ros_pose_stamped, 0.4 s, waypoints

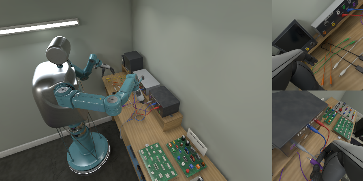R 557 -238 977, 20 41 -89, 1 -91 -42, 0, tips 18 36 106, 19 56 108, 6 45 62. L 415 240 986, 0 0 -100, -100 0 0, 96, tips 15 12 123, 21 -106 124, 4 -106 125. Base. Camera 219 -1002 1743, 29 73 -62, 92 -40 -4
right_pose: {position: {x: 0.5569, y: -0.2378, z: 0.9766}, orientation: {x: -0.972, y: 0.016, z: -0.099, w: 0.213}}
right_gripper: {position: 0.0000}
right_thumb: {thumb_x: 0.0182, thumb_y: 0.0362, thumb_z: 0.1055}
right_index: {index_x: 0.0186, index_y: 0.0556, index_z: 0.1077}
right_middle: {middle_x: 0.0062, middle_y: 0.0452, middle_z: 0.0624}
left_pose: {position: {x: 0.4153, y: 0.2399, z: 0.9859}, orientation: {x: 0.707, y: -0.707, z: 0.000, w: 0.000}}
left_gripper: {position: 0.0960}
left_thumb: {thumb_x: 0.0151, thumb_y: 0.0120, thumb_z: 0.1231}
left_index: {index_x: 0.0212, index_y: -0.1057, index_z: 0.1242}
left_middle: {middle_x: 0.0041, middle_y: -0.1062, middle_z: 0.1253}
base: {forward: 0.0000, left: 0.0000, turn_left: 0.000}

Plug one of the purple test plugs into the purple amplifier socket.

right_pose: {position: {x: 0.5862, y: -0.2382, z: 0.9753}, orientation: {x: -0.972, y: 0.024, z: -0.101, w: 0.212}}
right_gripper: {position: 0.0003}
right_thumb: {thumb_x: 0.0192, thumb_y: 0.0469, thumb_z: 0.1006}
right_index: {index_x: 0.0206, index_y: 0.0436, index_z: 0.1007}
right_middle: {middle_x: 0.0063, middle_y: 0.0448, middle_z: 0.0617}
left_pose: {position: {x: 0.4154, y: 0.2398, z: 0.9862}, orientation: {x: 0.707, y: -0.707, z: 0.000, w: 0.000}}
